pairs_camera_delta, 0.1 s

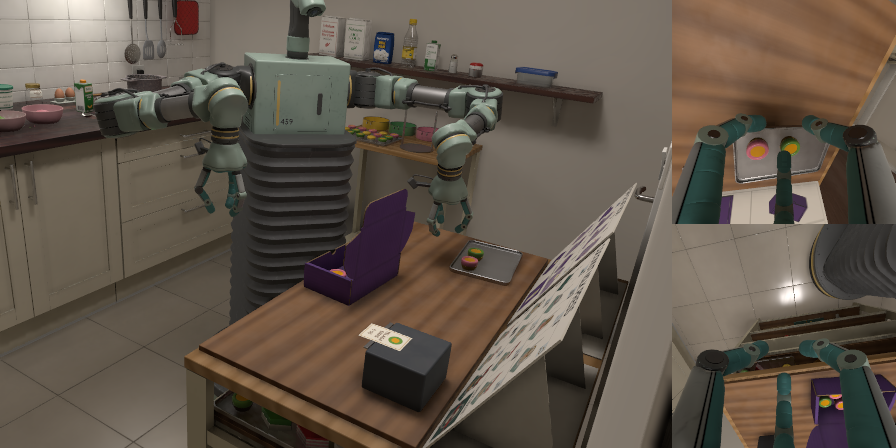R -250 -39 1311, -8 93 36, 94 -5 33, 42, tips 0 -29 147, 25 14 147, -25 15 147. L 280 5 1497, 4 82 57, -20 -55 81, 48, tips 0 32 147, 28 -16 147, -28 -16 146. Base. Camera 1454, 8 -93 -37

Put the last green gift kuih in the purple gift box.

R: position x=+0 y=+0 z=+0 thumb thumb_x=+0 thumb_y=+0 thumb_z=+0 index index_x=+0 index_y=+0 index_z=+0 middle middle_x=+0 middle_y=+0 middle_z=+0 | L: position x=+72 y=+12 z=+7 rotation rx=+0.3 ry=-0.2 rz=-0.4 grip=-1 thumb thumb_x=+0 thumb_y=+0 thumb_z=+0 index index_x=+0 index_y=+0 index_z=+0 middle middle_x=+0 middle_y=+0 middle_z=+0 | base forward=+0 left=+0 turn_left=+0.0
